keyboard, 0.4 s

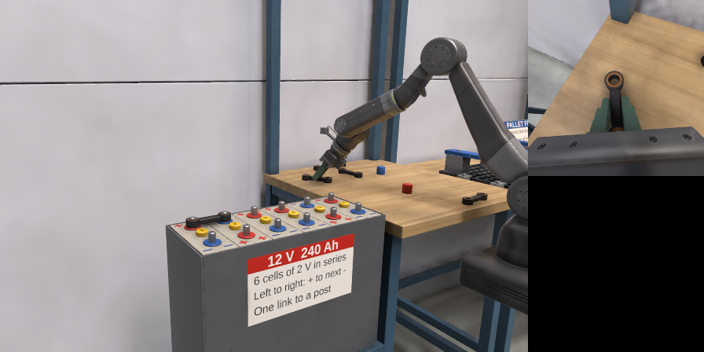R 194 368 1535, -53 80 29, 48 0 88, 17. Base. Camera 1236, 0 23 97, 100 0 0

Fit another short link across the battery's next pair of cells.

> a8 r53 s22 q2 x17
